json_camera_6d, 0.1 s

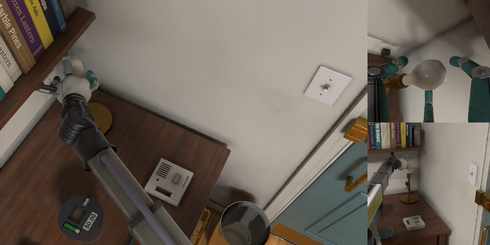R -320 -151 1036, -27 -66 71, 82 -54 -19, 90, tips 0 -53 147, 45 27 146, -46 26 146. Camera 1161, 4 -49 -87
{"arm": {"position": [-0.320, -0.151, 1.036], "rotation": [-0.504, -0.528, -0.684, 0.821, -0.539, -0.188], "gripper": 0.090, "thumb": [0.000, -0.053, 0.147], "index": [0.045, 0.027, 0.146], "middle": [-0.046, 0.026, 0.146]}}

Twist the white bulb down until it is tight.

{"arm": {"position": [-0.318, -0.148, 1.033], "rotation": [-0.512, -0.506, -0.694, 0.805, -0.564, -0.183], "gripper": 0.090, "thumb": [0.000, -0.053, 0.147], "index": [0.046, 0.027, 0.146], "middle": [-0.046, 0.027, 0.147]}}
